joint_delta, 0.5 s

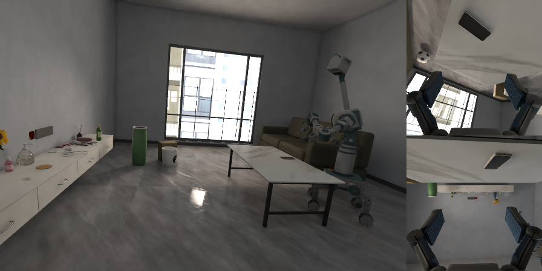R joints -10 13 28 135 73 -70 128, 398 -260 200, 68 59 -44, -66 75 -2, 96. L joints 66 52 -41 140 69 -88 -131, 449 140 333, 37 -39 -84, 44 88 -21, 96. Torso joints 137. Base. Camera 432 2521 591, 43 -89 -17, -89 -45 8

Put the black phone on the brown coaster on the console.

R535595486468533456394500 L474434483450427464775500
